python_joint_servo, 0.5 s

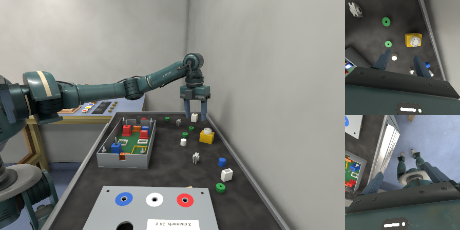R joints 127 7 -81 97 -52 97 -84, 284 52 1300, 0 0 -100, 0 -100 0, 110. L joints 69 82 -39 69 -106 111 -102, 379 645 1193, 11 5 -99, 99 10 11, 63. Torso joints 496. Base. Camera 778 105 1457, -65 66 -37, 70 71 3
right.servo_j([2.212, 0.116, -1.412, 1.689, -0.907, 1.692, -1.472])
right.gripper.move(0.110)
left.servo_j([1.211, 1.434, -0.677, 1.210, -1.842, 1.932, -1.785])
left.gripper.move(0.063)
torso.move(0.496)
base.move(0.000, 0.000, 0.000)

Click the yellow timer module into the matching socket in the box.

right.servo_j([2.210, 0.116, -1.413, 1.692, -0.907, 1.690, -1.471])
left.servo_j([1.479, 1.146, -0.795, 0.693, -2.181, 1.952, -1.808])
torso.move(0.497)
